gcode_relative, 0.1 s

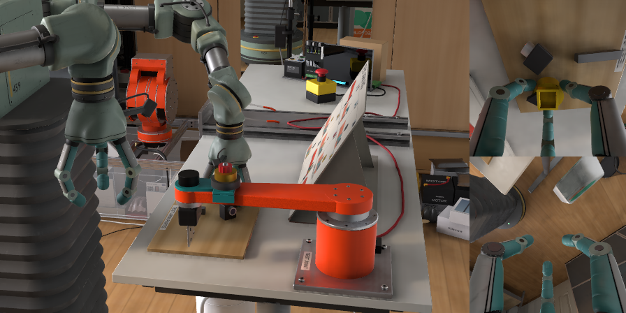R 387 -399 272, 0 0 -100, 24 -97 0, 54, tips 0 -35 147, 30 17 146, -31 17 146. L 514 102 32, 0 0 -100, -93 -36 0, 44, tips 0 30 146, 26 -14 146, -27 -15 146. Base. Camera 712 -1335 723, -12 92 -38, 99 13 -1

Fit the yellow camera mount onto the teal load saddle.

T2 G91 G1 X-0.2 Y-0.3 Z8.8 A0.0 B0.0 C0.0 S29.5
